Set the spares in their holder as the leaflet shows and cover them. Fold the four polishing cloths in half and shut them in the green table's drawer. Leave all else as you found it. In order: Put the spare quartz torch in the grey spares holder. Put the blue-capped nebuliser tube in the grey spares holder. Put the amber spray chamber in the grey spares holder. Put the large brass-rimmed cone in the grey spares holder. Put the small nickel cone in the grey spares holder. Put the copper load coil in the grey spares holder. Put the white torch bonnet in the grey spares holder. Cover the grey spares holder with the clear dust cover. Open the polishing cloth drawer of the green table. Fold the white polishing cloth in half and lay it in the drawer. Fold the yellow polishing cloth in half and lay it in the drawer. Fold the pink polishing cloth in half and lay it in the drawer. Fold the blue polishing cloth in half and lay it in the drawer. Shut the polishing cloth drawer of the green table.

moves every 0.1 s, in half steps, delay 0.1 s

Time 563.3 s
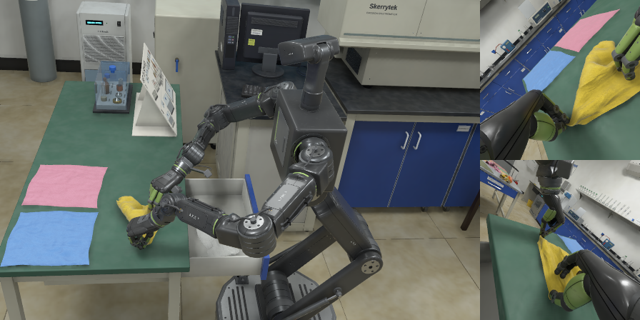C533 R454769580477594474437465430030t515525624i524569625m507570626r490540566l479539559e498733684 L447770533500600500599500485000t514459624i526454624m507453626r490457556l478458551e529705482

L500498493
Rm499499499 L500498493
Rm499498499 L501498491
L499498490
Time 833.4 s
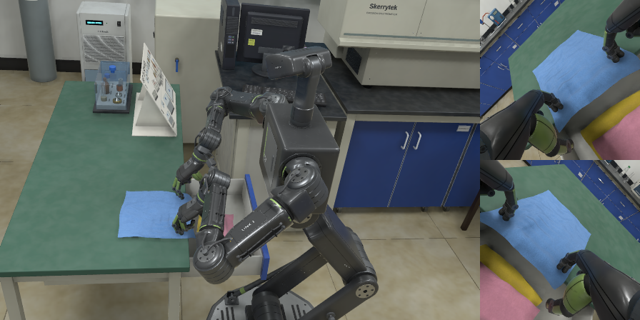C533 R479769607521598505405521478060t515509624i523584625m506584625r490540567l478539559e503714686 L486771557520598500598480502061t515491625i523416625m506413626r490460566l478461559e504731481

L505502499m500505499
R501492498 L505496499
R501484498499500502500 L504488498
R498476499498500503500m500499500 L501478498m500498500
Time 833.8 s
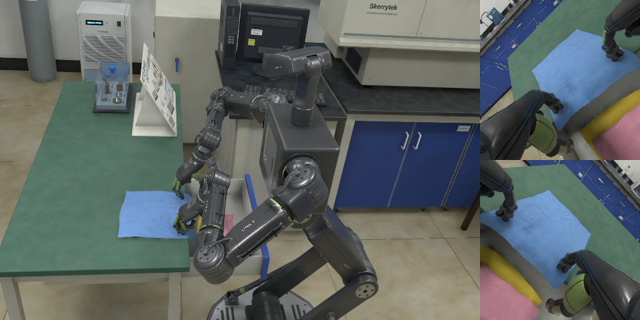C533 R479769607521598505405521478060t515509624i523584625m506585625r490540567l478539559e503714686 L486771557521598500598479501059t515491625i523416625m506418625r490460566l478461559e504731481

R497474498499500506500 L500474496501500503500m500497500
R494474494499500506500 L498476492500500504500
R493474492498500508500 L494478490499500506500
R489476487497500510500 L492478486500500507500
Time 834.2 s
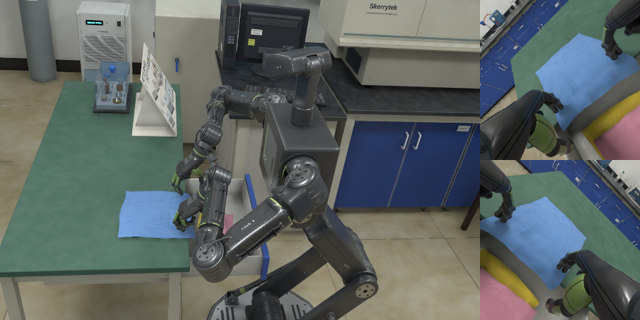C533 R478765606518598504404518478060t515509624i523584625m506585625r490540567l478539559e503713686 L486767557520598500598480501060t515491625i523416625m506417625r490460566l478461559e503730481

R487478483498500511500 L488478481501500510500
R487480479497498512500 L485480475500502512500
R487482474497498512500 L484482472500502512500
R482482471496498514500 L480484470501502514500
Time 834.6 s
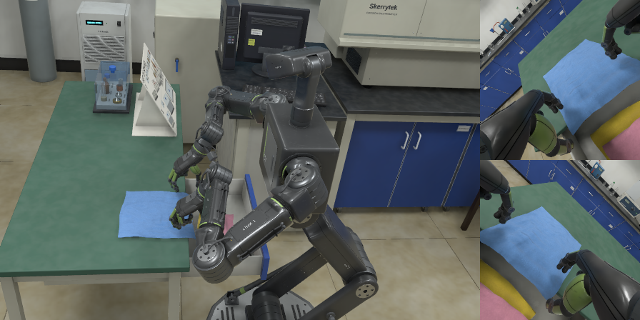C533 R475760603509600502403509477060t515509624i523584625m506585625r490540567l478539559e500713685 L483762553513599500599487501060t515491625i523416625m506416625r490460566l478461559e503727477

R480484467496498514500 L478486466500502516500
R480488463496498514500 L474488462500504516500
R478492462497498517500 L473490459501504519500e529478454
R478494462497498517500 L473492459501502519500
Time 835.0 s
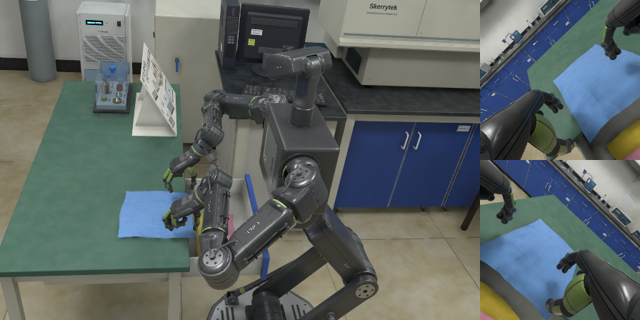C533 R470756596499600499403499475060t515509624i523584625m506585625r490540567l478539559e496715679 L477760545502600500600498499060t515491625i523416625m506416625r490460566l478461559e508724469

R481494466496498514500 L475494464500502516500
R486496473496500511500e485506478 L481498473500502512500
R491498483498500508500 L488498481499502509500
R496498491 L496498491
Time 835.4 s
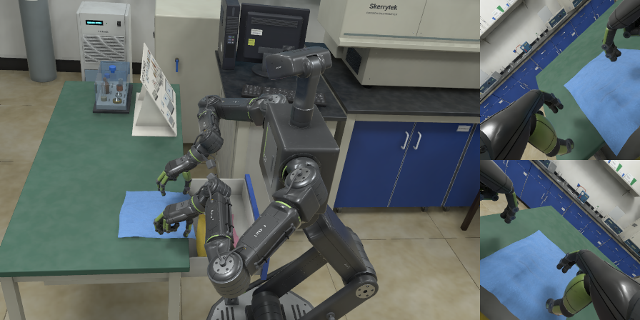C533 R465756589488599497404488475060t515509624i523584625m506585625r490540567l478539559e491718673 L471759538490599501599510497060t515491625i523416625m506416625r490460566l478461559e514720461

hold
hold
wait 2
L500498500
R502500501
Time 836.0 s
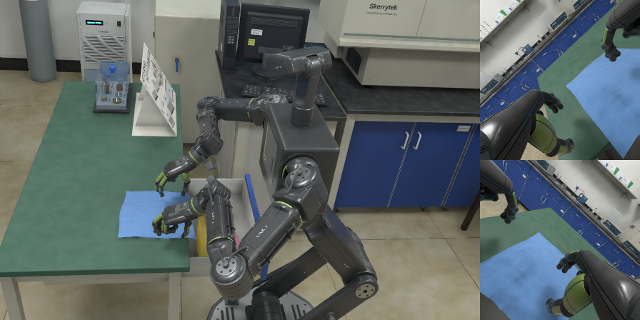C533 R464756587487599496404486474060t515509624i523584625m506585625r490540567l478539559e491718672 L470759537488599500599512496060t515491625i523416625m506416625r490460566l478461559e515720460

L501498503
R502498501
hold
hold
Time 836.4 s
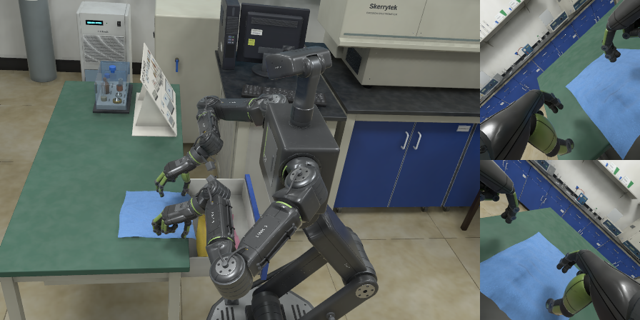C533 R464756588487599496404486474060t515509624i523584625m506585625r490540567l478539559e491718672 L470759537488599500599512496060t515491625i523416625m506416625r490460566l478461559e515720460

R502498501 B499500500
B492497500
L503498499 B480492500
B467486500
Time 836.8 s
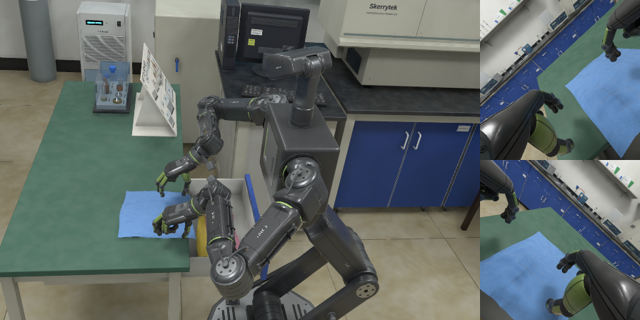C533 R465756588487599497404487474060t515509624i523584625m506585625r490540567l478539559e492718673 L471759537488599501599512497060t515491625i523416625m506416625r490460566l478461559e516720461

B456482500
B448479500
B445478500
B445478501
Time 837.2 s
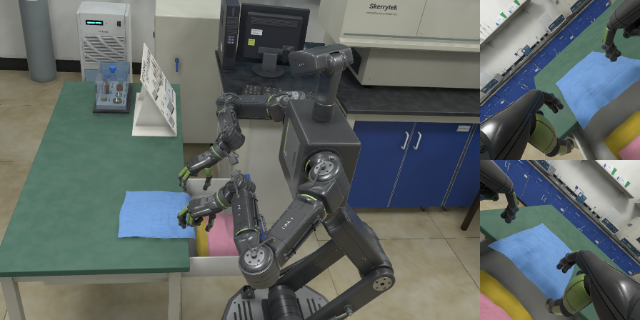C533 R485756600487599496404486474060t515509624i523584625m506585625r490540567l478539559e509718683 L491759549488599500599512496060t515491625i523416625m506416625r490460566l478461559e533720470

B448479501
B455482500
B465486500
B476490500
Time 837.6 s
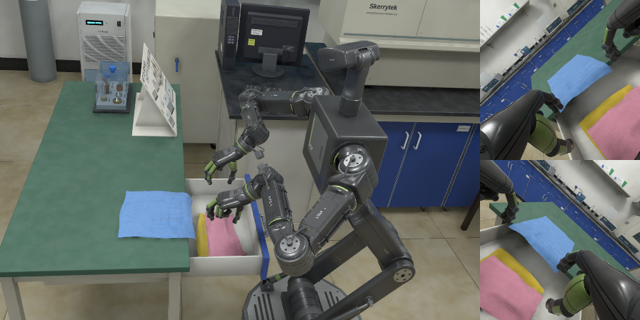C533 R506755611487599496404486474060t515509624i523584625m506585625r490540567l478539559e530718694 L512758560487599500599513497060t515491625i523416625m506416625r490460566l478461559e554720482

B489495500
hold
hold
hold
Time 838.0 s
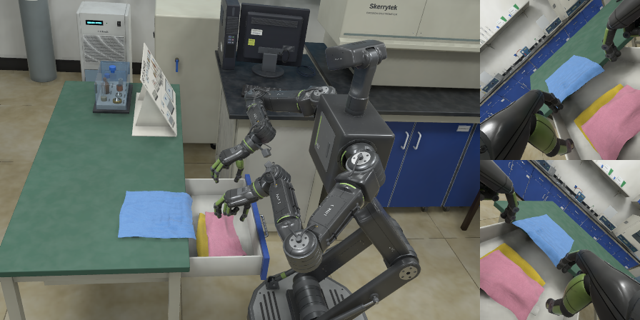C533 R509756613487599496404486474060t515509624i523584625m506585625r490540567l478539559e536718698 L515759562488599500599512497060t515491625i523416625m506416625r490460566l478461559e560720485

hold
hold
hold
hold
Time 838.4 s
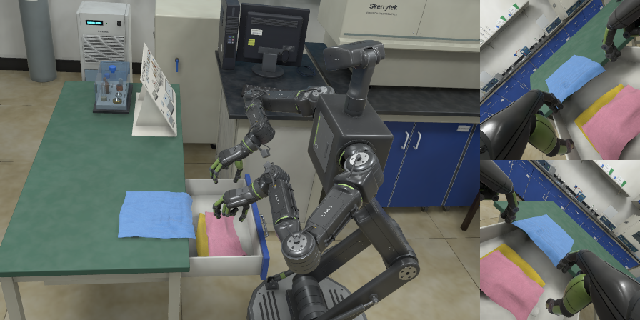C533 R509756613487599496404486474060t515509624i523584625m506585625r490540567l478539559e536718698 L515759562488599500599512497060t515491625i523416625m506416625r490460566l478461559e560720485

hold
R501498498498500503500 L501498498501500503500
R502498497499500506500 L501498498500500507500
R502500497498498511500 L500500496500500512500
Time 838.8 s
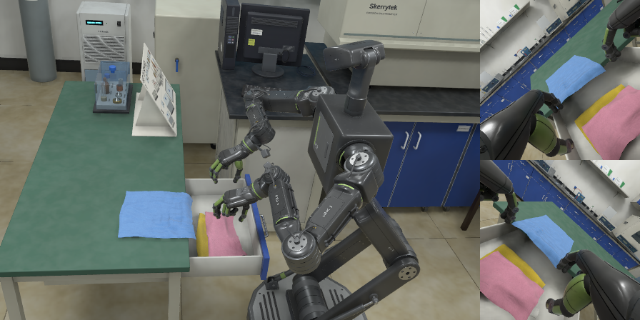C533 R509756613485599496405485474060t515509624i523584625m506585625r490540567l478539559e536718698 L515759562486599500599514497060t515491625i523416625m506416625r490460566l478461559e560720485

R499500495496498514500 L499500495501502514500
R497502494495498516500 L497500494501502519500
R497504494493498519500 L495502493501502522500
R494504494495498520500 L494504494501502522500
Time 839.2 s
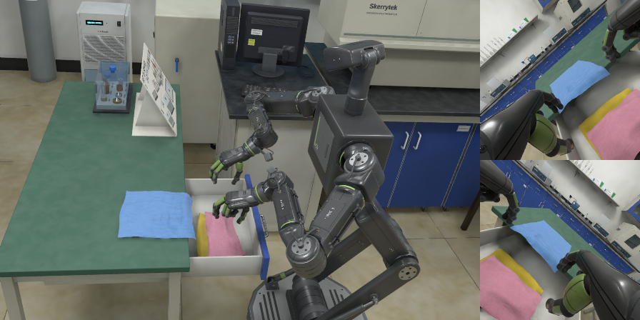C533 R508756612477597493407476474060t515509624i523584625m506585625r490540567l478539559e538721698 L514759561476597501597524496060t515491625i523416625m506416625r490460566l478461559e564722483

R494506494495498520500 L492506493501502522500
R492508493493498519500 L492508493501502522500
R490508497493498519500 L490508494501502522500
R491510499495498520500 L490508494501502522500
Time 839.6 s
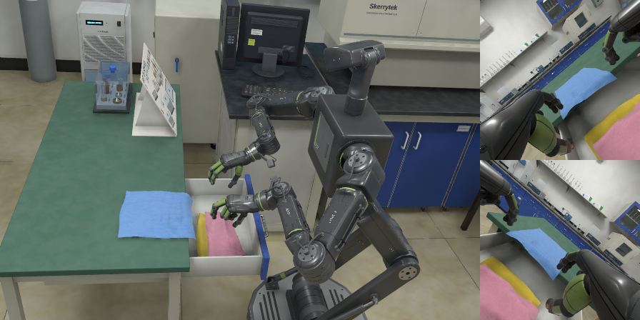C533 R505758610461591488413459474060t515509624i523584625m506585625r490540567l478539559e541725699 L511761559459591503591541494060t515491625i523416625m506416625r490460566l478461559e569725481

R489510498494498522500e513512505 L490508494501502522500
R488510497492500521500 L489512496501500522500e514510496
R487512499493500519500 L487514495503500523500
R484516500493498519500 L485516494503502523500
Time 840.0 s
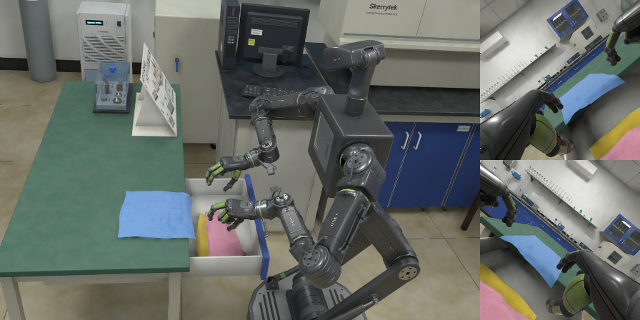C533 R502760609447583484420445475060t515509624i523584625m506585625r490540567l478539559e544728700 L507763558445583504583555494060t515491625i523416625m506416625r490460566l478461559e573727480

R484518500492498521500 L485518494501502522500
R482520499494498522500 L484522495501502522500
R482522499495498520500 L483524497502502520500
R481520501494500518500 L484522495503502518500
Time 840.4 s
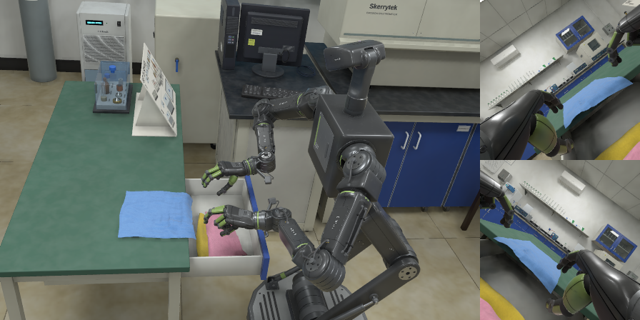C533 R497764609435573479430432477060t515509624i523584625m506585625r490540567l478539559e547731700 L503768557432573506573568494060t515491625i523416625m506416625r490460566l478461559e577731481

R484518500494500515500 L486520496502502517500
R489514498496500511500 L489516498502502513500
R494508499497500510500 L494510499499502509500
R497504501 L498504499500500504500
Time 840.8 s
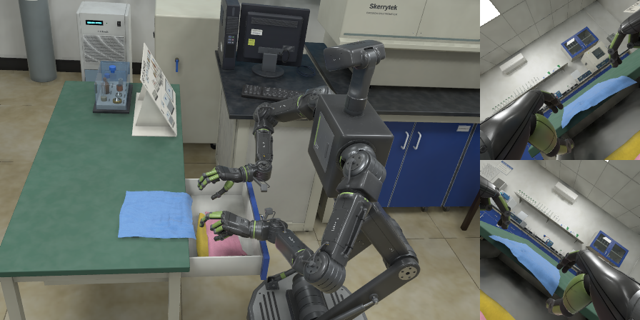C533 R493767609428565477438424480060t515509624i523584625m506585625r490540567l478539559e549735699 L499772556425565508565576494060t515491625i523416625m506416625r490460566l478461559e578734483

hold
L500498500
hold
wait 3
R498502499 L498500499
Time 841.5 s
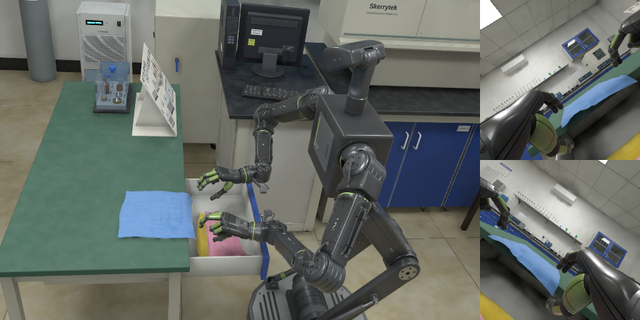C533 R493768609427564476439423480060t515509624i523584625m506585625r490540567l478539559e549735699 L499772556424564508564576494060t515491625i523416625m506416625r490460566l478461559e578735483

R496506500 L495504497
R491512499e493498496 L489506496
R487516502 L486508496
R486518501 L482510494
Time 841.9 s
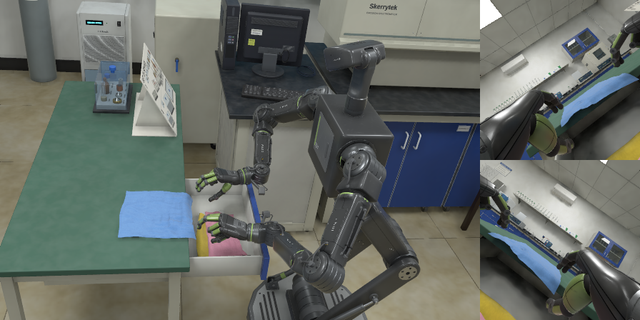C533 R491770609427564476439423480060t515509624i523584625m506585625r490540567l478539559e548735698 L497774555424564508564576494060t515491625i523416625m506416625r490460566l478461559e578735483

R484518500 L479510492
R482514499 L476508493
R482508499 L477506496e485496505
R482504499 L477504496
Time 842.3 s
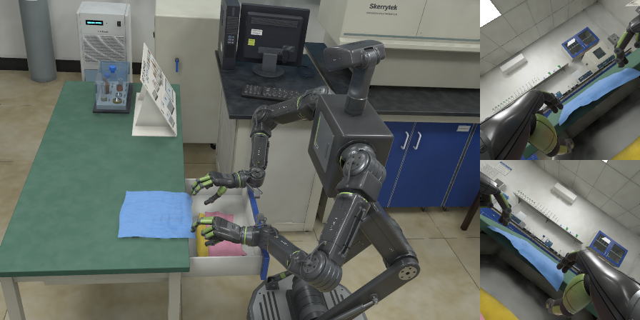C533 R487774609427564476439423480060t515509624i523584625m506585625r490540567l478539559e548736696 L492776554424564508564576494060t515491625i523416625m506416625r490460566l478461559e576736484

R479502500 L475502495
R480500498 L475502495
R480500498 L475500495
R482500499 L477500496
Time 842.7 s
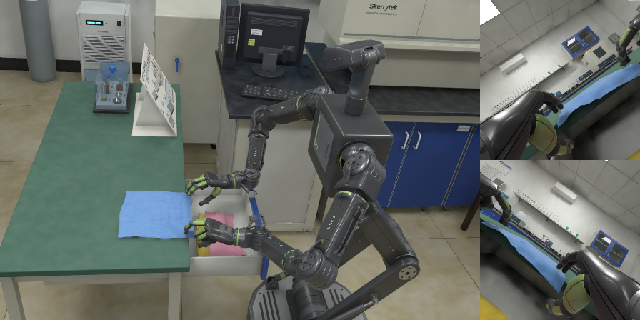C533 R482775608427564476439423480060t515509624i523584625m506585625r490540567l478539559e546736695 L486777553424565508564576494060t515491625i523416625m506416625r490460566l478461559e573735486

R484498500 L480498498
R489498498 L486498501
R494498499 L491498499
hold
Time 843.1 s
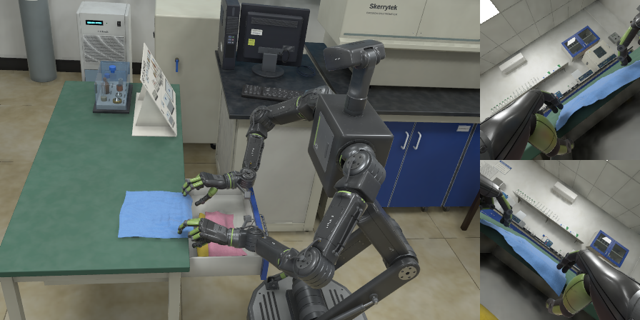C533 R479775608427564476439423480060t515509624i523584625m506585625r490540567l478539559e545736694 L482777553424564508564576494060t515491625i523416625m506416625r490460566l478461559e571735487

R500498500 L500498500
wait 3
L503500499
L503502499
L501504498
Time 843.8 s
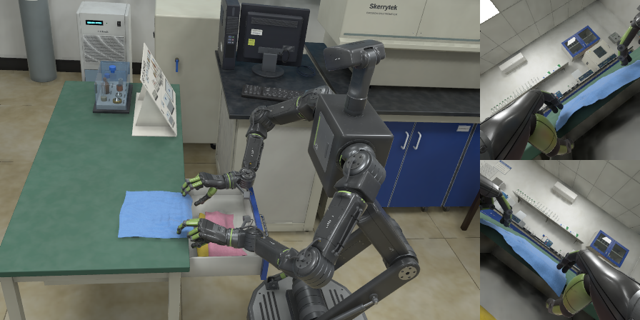C533 R478775608427564476439423480060t515509624i523584625m506585625r490540567l478539559e545736694 L481778552424564508564576494060t515491625i523416625m506416625r490460566l478461559e571735487

L502506501
L502508501499500502500
L502508501
L502508501
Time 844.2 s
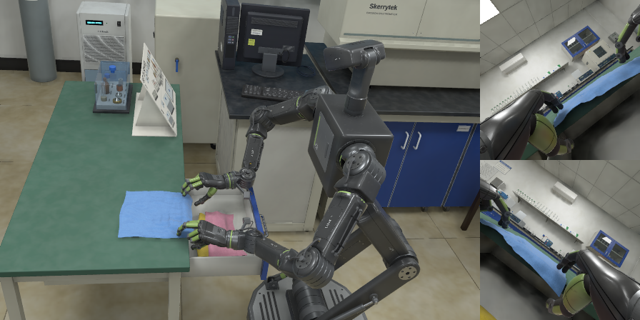C533 R478775608427564476439423480060t515509624i523584625m506585625r490540567l478539559e545736694 L481780552424564507564577493060t515491625i523416625m506416625r490460566l478461559e571736488

L502508501e495500501
Re495494501 L501508498
L501506498
L502504501
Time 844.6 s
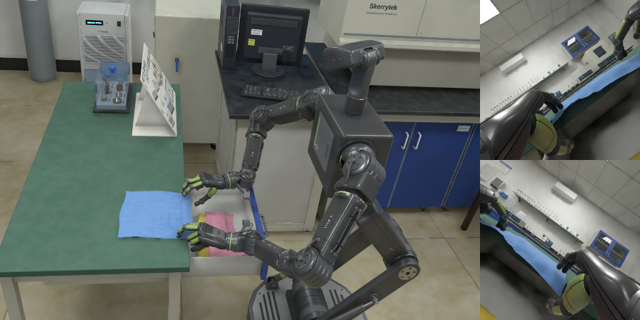C533 R478775608427564476439423480060t515509624i523584625m506585625r490540567l478539559e545736694 L481782552423564507564577493060t515491625i523416625m506416625r490460566l478461559e571737488

L502498501
hold
hold
Lm500500501
hold
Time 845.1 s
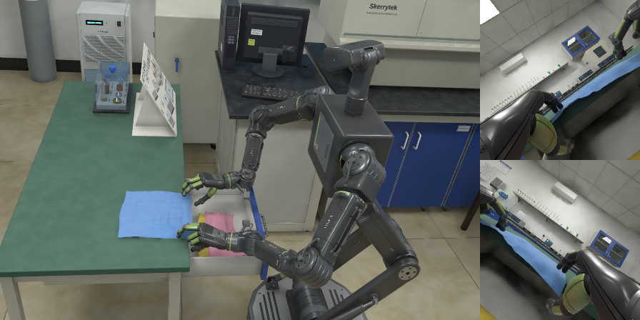C533 R478775608427564476439423480060t515509624i523584625m506585625r490540567l478539559e544735694 L481782552423564507564577493060t515491625i524415625m506415626r490460566l478461559e571737489

hold
Li501501500m500501500
hold
L500500500
L503500499
L507500500
L511500502
L512500503m500502499
L515500502i499502501
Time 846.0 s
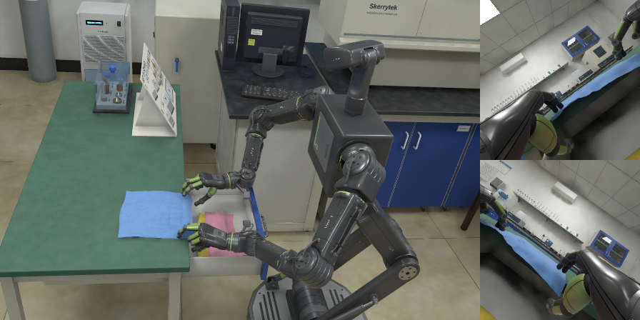C533 R478775608427564476439423480060t515509624i523584625m506585625r490540567l478539559e544735694 L482782552423564507563577493061t515491625i524415625m506414626r490460566l478461559e571737488

L517500503
L515500502
L511500502i500503500
L507500500i500504500m500502500
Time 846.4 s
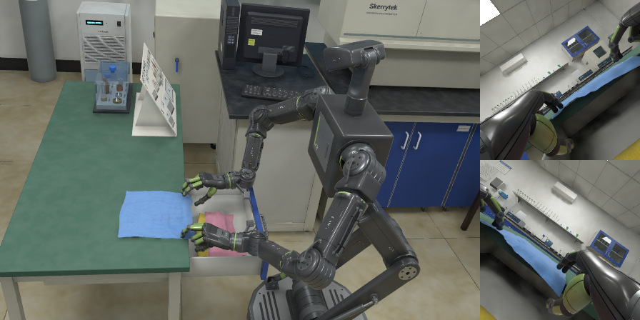C533 R478775608427564476439423480060t515509624i523584625m506585625r490540567l478539559e544735694 L485782553423564507563577493061t515491625i524414626m506415625r490460566l478461559e573737488

Li500504499m500503500
hold
Li499504499
hold
R500498500 L504498500i500504500
R498498499 L504494500i500504500
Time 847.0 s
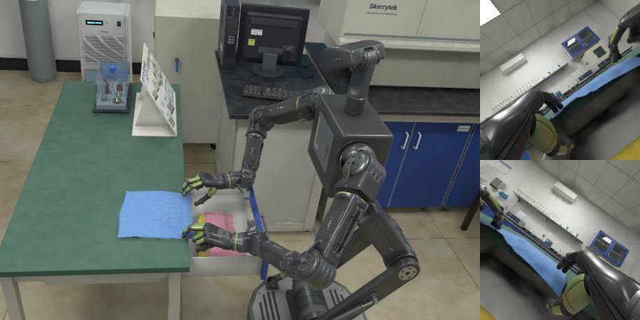C533 R478775608427564476439423480060t515509624i523584625m506585625r490540567l478539559e544735694 L486782553423564507563577493061t515491625i523415625m506415625r490460566l478461559e573737488

R496496500 L504490500501502498500i500504500m500503500
R494496499 L504488500m500503500
R491498499 L502486501i500501500m500501500
R491498499 L499488502i500498500m500498500
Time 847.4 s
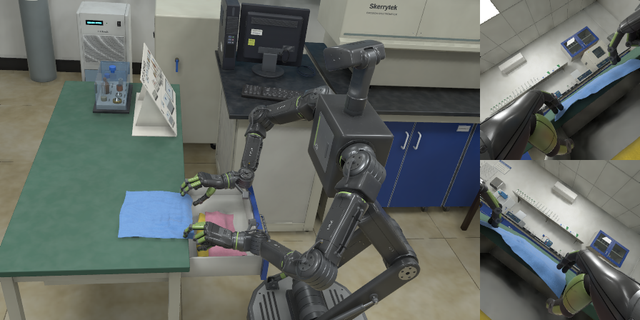C533 R477775608427564476439423480060t515509624i523584625m506585625r490540567l478539559e544735693 L487780553424565508564576493057t515491625i523419625m506418625r490460566l478461559e574736487

R491498499 L497490501i500497500
R492498498 L494492499
R494498499 L491492499
R496498500 L490494501
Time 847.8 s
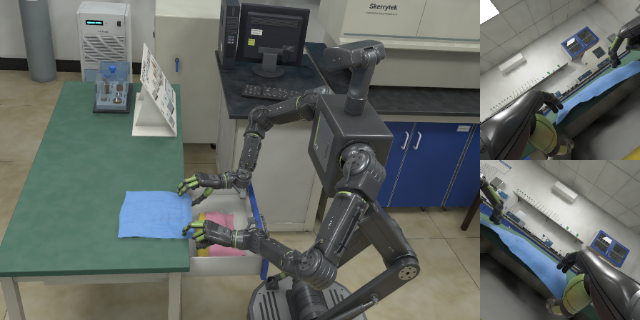C533 R475775607427564476439423480060t515509624i523584625m506585625r490540567l478539559e543735693 L485779553424564508564576493060t515491625i523416625m506416625r490460566l478461559e573736486

R497498501 L490496501
R497498501 L491498499
L491498499
R498498499 L491496499
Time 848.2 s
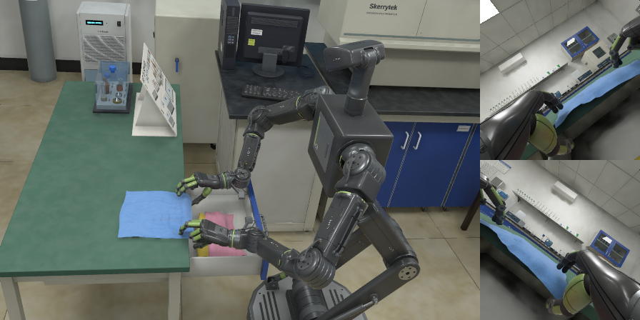C533 R474775607427564476439423480060t515509624i523584625m506585625r490540567l478539559e543735692 L483779553424564508564576493060t515491625i523416625m506416625r490460566l478461559e572736487

L491496499
L496498500
hold
hold
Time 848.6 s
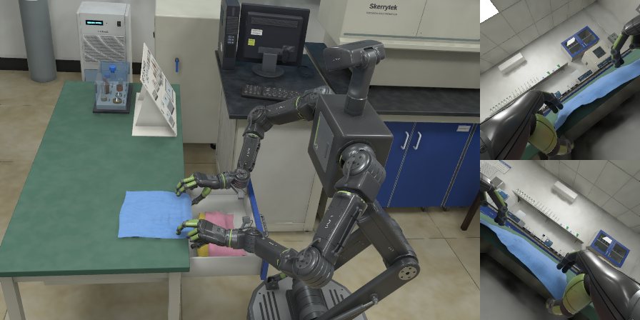C533 R473775607427564476439423480060t515509624i523584625m506585625r490540567l478539559e543735692 L481778553424564508564576493060t515491625i523416625m506416625r490460566l478461559e571736487

hold
R502494501 L503494499
R502490501 L501490498
R500486500 L500486500
R500486500 L500486500
R502486501 L500486500
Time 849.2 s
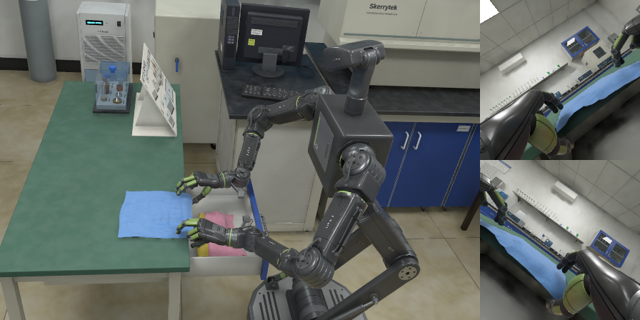C533 R473773607427564476439423480060t515509624i523584625m506585625r490540567l478539559e543735693 L481777553424564508564576493060t515491625i523416625m506416625r490460566l478461559e571735487

R502486501 L498486499
R502486501 L500486500
R502486501 L500486500e493490496
R503486499 L500486500
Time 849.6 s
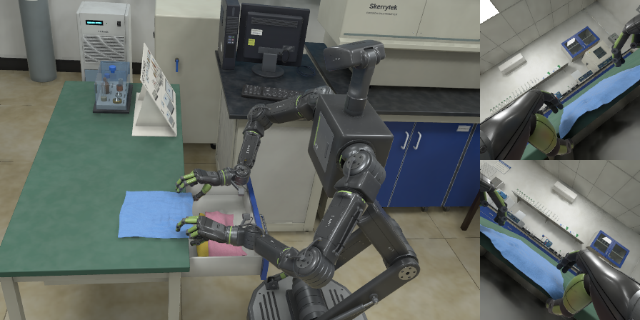C533 R473771607427564476439423480060t515509624i523584625m506585625r490540567l478539559e543734693 L481775552424564508564576493060t515491625i523416625m506416625r490460566l478461559e571734486

R500488500 L501486498
R500490500 L501488498
hold
R502496501
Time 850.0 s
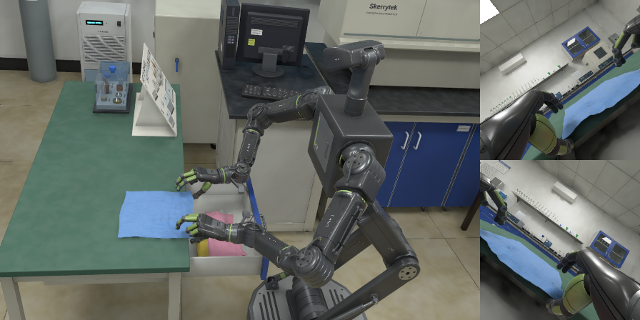C533 R473769607427564476439423480060t515509624i523584625m506585625r490540567l478539559e542733694 L480772552424564508564576493060t515491625i523416625m506416625r490460566l478461559e570733485

L502498501
hold
Rt500502500i500498501m500499500r500500499 Lt500499500i500501500m500501500
R503496499t500508500i500496501m500496500r500500498l500500499 L503496499t501492500i500504501m500504500r500500499l500500499
R504494500t500505500i500495500m500495500r500500499l501500500 L504496500t500495500i500505500m500505500l501500500
R506494501t500502500i500499500m500498500 L504494500499498502500t500500499i500501500m500501500
